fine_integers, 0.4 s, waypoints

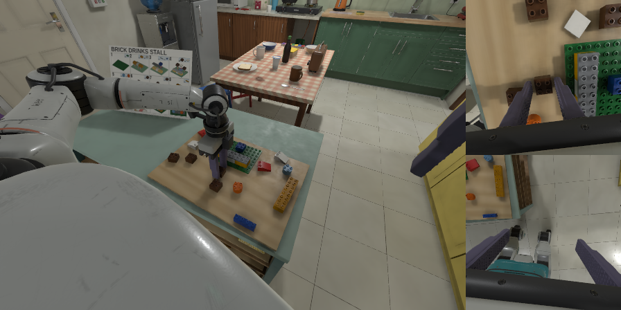R 363 -84 370, 0 0 -100, 0 -100 0, 128. L 405 354 32, 0 0 -100, 97 26 0, 43. Base. Head 41 45. Camera 131 53 512, 53 46 -71, 66 -75 0
36282,-8376,37005,-31408,-2,-6,12800,40481,35400,3217,-19069,-24910,-5,4257,0,0,0,7198,7922

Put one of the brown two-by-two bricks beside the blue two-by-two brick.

36281,-8361,36997,-31408,-2,-4,12800,40489,35407,2952,-18965,-24990,-7,1957,-7,0,1,7194,7922
